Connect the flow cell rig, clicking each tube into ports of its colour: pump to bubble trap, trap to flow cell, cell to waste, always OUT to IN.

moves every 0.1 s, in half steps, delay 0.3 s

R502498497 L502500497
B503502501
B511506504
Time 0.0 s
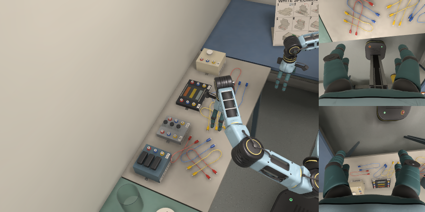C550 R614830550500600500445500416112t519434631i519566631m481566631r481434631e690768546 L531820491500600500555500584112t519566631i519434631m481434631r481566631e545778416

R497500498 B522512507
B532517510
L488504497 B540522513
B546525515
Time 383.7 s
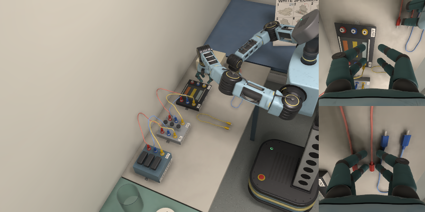C550 R559899604502600504592500460018t519483631i519517631m481516631r481484631e619836648 L518869597502600505593500462026t519521631i519479631m481479631r481521631e543801523

Rt500505500i500495500
Rt500505500i500495500m500501500r500499500
Rt500505500i500495500m500501500r500499500
Rt500505500i500495500
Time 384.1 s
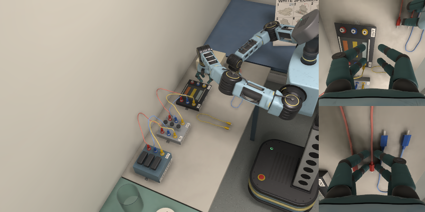C550 R559899604502600504592500460008t519488631i519512631m481514631r481486631e619836648 L518869597502600504593500462026t519521631i519479631m481479631r481521631e543801523

Rt500506500i500494500
Rt500507499i500493499
Rt500504498i500496498m500499500r500501500
Rt500516491i500477487m500480491r500520491
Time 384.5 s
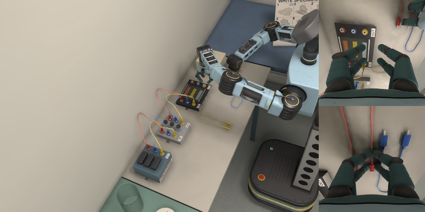C550 R559899604502600504592500460000t519493632i519508632m481513630r481487630e619836648 L518869597502600504593500462026t519521631i519479631m481479631r481521631e543801523

Rt500527482i500461471m500464478r500536478
Rt500534474i500454457m500457465r500542465
Rt500533475r500541466
Ri500456458
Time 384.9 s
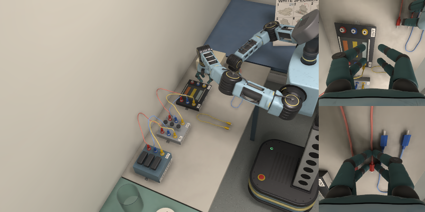C550 R559899604502600504592500460000t519494632i519508632m481512630r481488630e619836648 L518869597502600504593500462026t519521631i519479631m481479631r481521631e543801523

Rt500531477i500456459
hold
hold
R503494499
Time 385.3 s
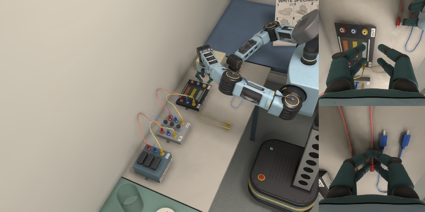C550 R560899604502600504592499460000t519496630i519505631m481511630r481490630e619836648 L518869597502600504593500462026t519521631i519479631m481479631r481521631e543801523

R506484502 L506502499
R521478504 L523512505
R539478506499500502500 L546526510
R558482509 L574542518
R572486513496500502500 L591552525500502500500
R580488516 L601558531
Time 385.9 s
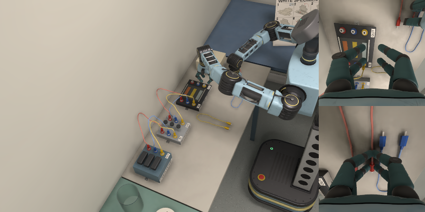C550 R560898604502600504592500460000t519496630i519505632m481511630r481490630e620835649 L518869597502600504592500462026t519521631i519479631m481479631r481521631e543801523

R585488516494500501500 L602558534500502500500
R579488514 L597554534
R570486514 L587548527500502500500
R550488508498500499500 L564534519
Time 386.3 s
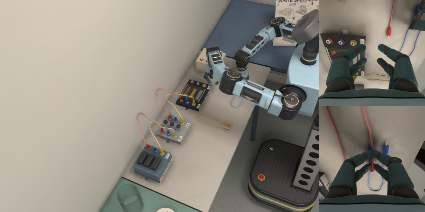C550 R569895606501600503592501460000t519496630i519505632m481511630r481490630e629833654 L530876601502600504592500462026t519521631i519479631m481479631r481521631e544803526

R531492503 L540522511
R514496500
hold
hold
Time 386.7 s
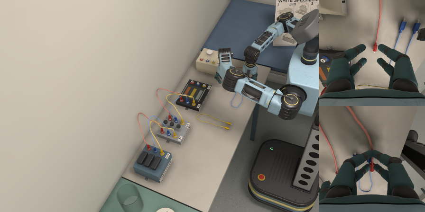C550 R583892609499600500592501460000t519496630i519505632m481511630r481490630e641831659 L547886607502600504592500461026t519521631i519479631m481479631r481521631e548806532

L502498497
hold
hold
L503510499500510500500t500496500i500504500m500504500r500496500
L504524500500520500500
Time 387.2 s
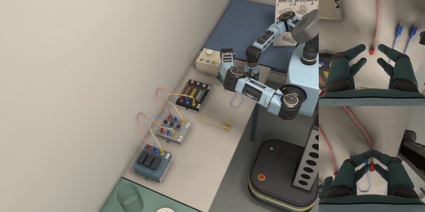C550 R585892609500600500592500460000t519496630i519505632m481511630r481490630e642830659 L549887608502600504592500460026t519521631i519479631m481479631r481521631e549807533

L509538501500526500500t500499500i500501500m500501500r500499500
L509546501502526501500t500492497i500512496m500513495r500487495
L507544500502520501500t500499500i500500501m500501500r500499500
L504538498t500493498i500510497m500511497r500489497
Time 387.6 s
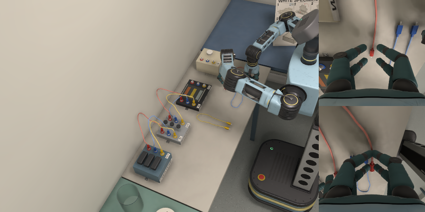C550 R585892609500600500592500460000t519496630i519505632m481511630r481490630e642830659 L549890608502600504589500454020t519517631i519482631m481482631r481518631e549808534

L504528498t500503501i500496502m500495502r500505502
L501518498
L501510498m500493502r500507502
Lt500502501r500503501
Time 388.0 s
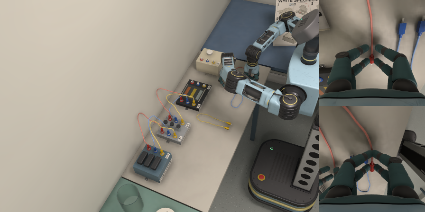C550 R585892609500600500592500460000t519496630i519506632m481511630r481490630e642830659 L550897608502600504584500445008t519513630i519488629m481490629r481511629e551813535

Lr500502501
Lt500496500i500505500m500503501r500497501
Lt500495500
Lt500495500i500505500m500504501r500496501
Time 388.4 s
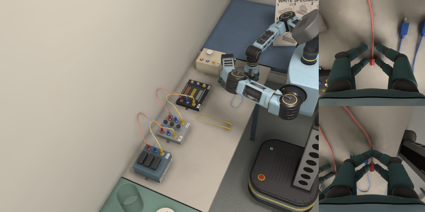C550 R585892609500600500592500460000t519496630i519506632m481511630r481490630e642830659 L550899609502600504584500445017t519517631i519483631m481485630r481515630e551814535

Lt500495500i500505500m500505500r500495500
Lt500495500i500505500m500506500r500499500
Lt500495500i500505500m500501499
Lt500495500i500505500
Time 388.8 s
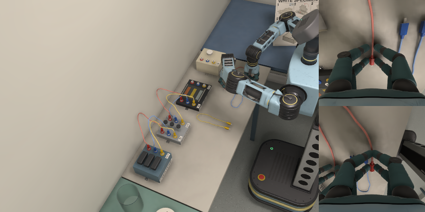C550 R585892609500600500592500460000t519496630i519506632m481511630r481490630e642830659 L550898609502600504584500445008t519512631i519488631m481487632r481514631e551814535

Lt500495500i500505500
Lt500494500i500506500
Lt500493499i500507499
Lt500491496i500513494m500511496r500489496
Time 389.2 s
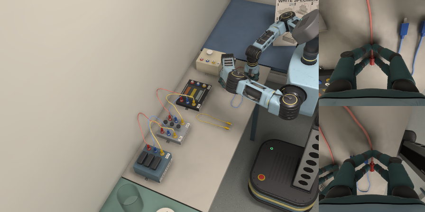C550 R585892609500600500592500460000t519496630i519506632m481511630r481490630e642830659 L550898609502600504584500445000t519507632i519492632m481487631r481514631e551814536

Lt500478487i500531480m500529484r500470484
Lt500468477i500544462m500542469r500458468
Lt500467474i500546456m500543464r500456463
Li500545457m500543464
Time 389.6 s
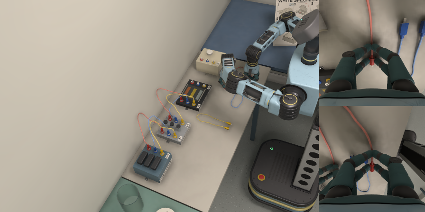C550 R585892609500600500592500460000t519496630i519506632m481511630r481490630e642830659 L550898609502600504584500445000t519505633i519493633m481489631r481512631e551814535

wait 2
R500486500 L501492498
R496472507502496501500 L499476497
R481456533510484504500 L491450499
R465448563519470507500 L477428499
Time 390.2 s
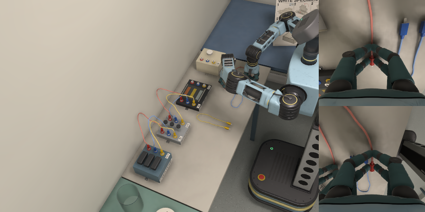C550 R585892609500600500592500460000t519496630i519506632m481511630r481490630e642830659 L550899609502600504584500445000t519504631i519494632m481490630r481511630e551814535

R450450586532458513500 L450430501
R441456593543454518500 L427446503502498497500
R442466579545456519500 L422464503516496489500
R448472559540462519500 L429474500533490478500
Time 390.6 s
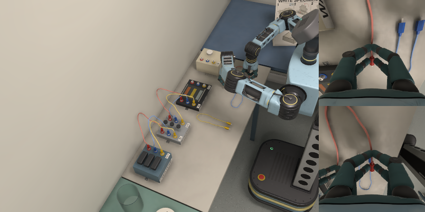C550 R582886614498600504594503467000t519496630i519506632m481511630r481490630e642827660 L549892609502600504584501445000t519504631i519494632m481490630r481511631e550811534

R459478538531472518500 L442480494549482472500e443514418
R469482523524478515500 L454484490559476467500e439524395
R476486515520482513500 L463486488563470464500e446536387
R480490513517484511500 L468488487563464464500
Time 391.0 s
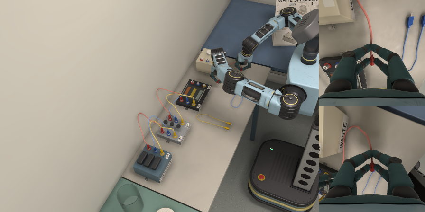C550 R572880629485596525598517494000t519496630i519506632m481511630r481490630e642824661 L537885610508599512585500447000t519504631i519494632m481490630r481511631e547810530

R481490511516486512500 L470490488562458466500
R480490509516486512500 L470492488559454467500
R480490509516486512500 L471494486556450467500
R480490509516484512500 L473496487555448469500
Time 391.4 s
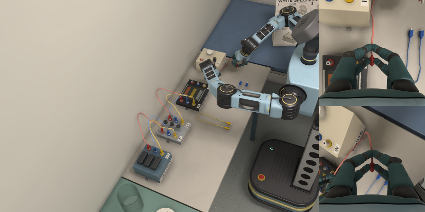C550 R567877633474590534596525509000t519496630i519506632m481511630r481490630e642823661 L530882610522586546592498461000t519503631i519494632m481490630r481511631e537815512

R480490509516484512500 L474498486553446470500
R480488509517484514500 L473500487552444471500
R477488509518484516500 L474500488549442472500
R475488510518482516500 L474500488548440474500
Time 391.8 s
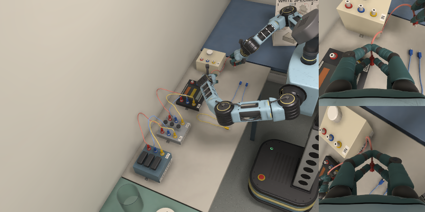C550 R563876635465585539593530519000t519496630i519505632m481511630r481490630e642822661 L525881609518561577598489486000t519503631i519494632m481490630r481511631e535825495

R472486511521480518500 L473500490542442482500
R469484511527476522500 L472500492535444494500
R460480515534470529500 L466498497527444506500
R450478515541464533500 L461496501519446515500e506518525
